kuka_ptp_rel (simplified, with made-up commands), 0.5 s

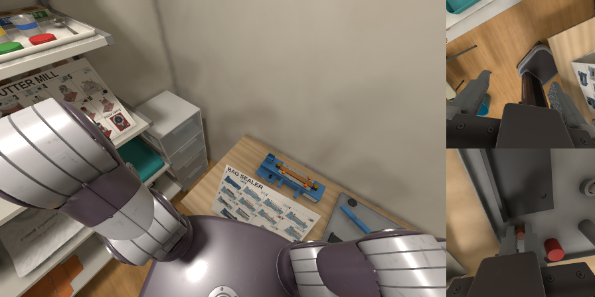R joints 74 24 86 72 -10 -2 -34, 123 -411 22, 0 0 -100, -50 -87 0, 15. L joints 63 -12 19 124 0 48 -35, 171 410 391, 0 1 -100, 48 -88 0, 94. Torso joints 796. Base. Camera 12 16 904, 59 14 -80, 22 -97 0

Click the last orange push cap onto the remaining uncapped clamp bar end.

R: PTP_REL {A1 -8.75, A2 -3.35, A3 -15.14, A4 17.59, A5 -1.48, A6 0.60, A7 2.65}
R: GRIP(0.0)
L: PTP_REL {A1 -0.13, A2 0.01, A3 0.00, A4 -0.01, A5 -0.03, A6 0.01, A7 0.15}
